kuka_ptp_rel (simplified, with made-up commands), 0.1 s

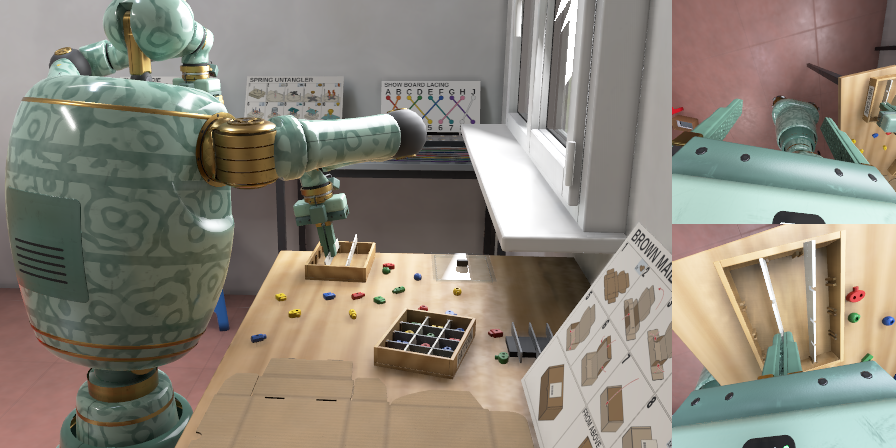R joints 104 30 -109 108 -130 98 27, 479 -152 43, 7 -18 -98, 37 -91 19, 2. L joints 125 46 -93 103 152 -124 102, 487 219 283, 0 0 -100, 0 -100 0, 110. Torso joints 242. Base. Camera -831 -987 574, 81 51 -29, 53 -85 -1

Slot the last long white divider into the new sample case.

R: PTP_REL {A1 -1.07, A2 2.02, A3 1.56, A4 -0.13, A5 1.89, A6 -1.93, A7 -1.57}
R: GRIP(0.1)
L: PTP_REL {A1 -0.01, A2 0.07, A3 0.01, A4 0.04, A5 -0.01, A6 0.00, A7 -0.03}
